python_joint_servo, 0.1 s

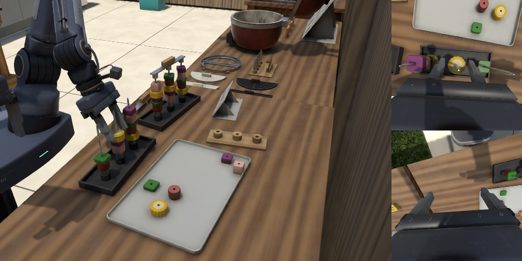R joints -10 12 7 90 -21 85 20, 422 -201 252, 0 0 -100, 0 100 0, 110. L joints -16 19 12 121 -57 43 -105, 433 115 111, 41 6 -91, 15 -99 0, 53. Torso joints 458. Base. Camera 1011 -494 627, -41 74 -54, 88 48 0
right.servo_j([-0.170, 0.203, 0.119, 1.568, -0.360, 1.482, 0.340])
right.gripper.move(0.110)
left.servo_j([-0.280, 0.330, 0.205, 2.109, -1.000, 0.747, -1.830])
left.gripper.move(0.053)
torso.move(0.458)
base.move(0.000, 0.000, 0.000)

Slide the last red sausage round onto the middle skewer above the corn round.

right.servo_j([-0.170, 0.204, 0.119, 1.567, -0.360, 1.483, 0.340])
left.servo_j([-0.271, 0.321, 0.235, 2.009, -0.913, 0.826, -1.940])
